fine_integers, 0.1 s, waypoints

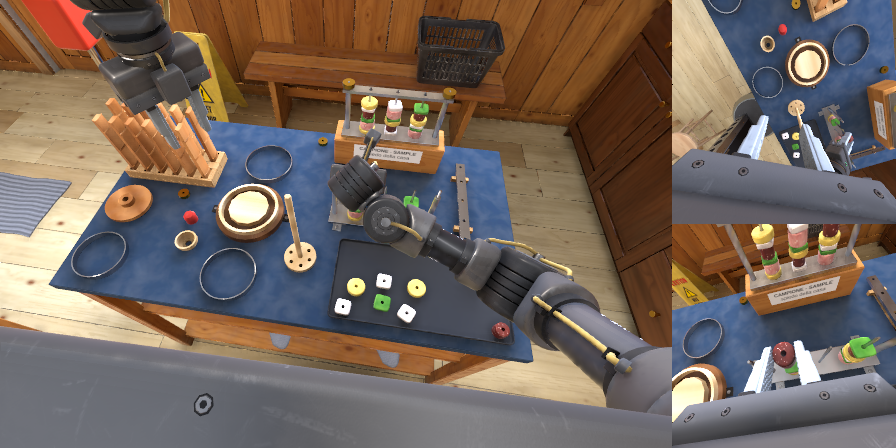R 611 15 188, 70 -2 -71, -3 -100 0, 29. L 467 281 420, 0 0 -100, 78 -62 0, 44. Base. Head 7 58. Camera 119 10 757, 53 6 -85, 12 -99 0
61050,1458,18804,28985,-381,11919,2900,46681,28093,42049,-28293,-13654,14,4432,0,0,0,1222,10125

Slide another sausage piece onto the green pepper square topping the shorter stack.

61522,1566,18707,28880,-650,11999,2499,46609,27935,42121,-28285,-13581,-47,4432,0,-2,4,1068,10046
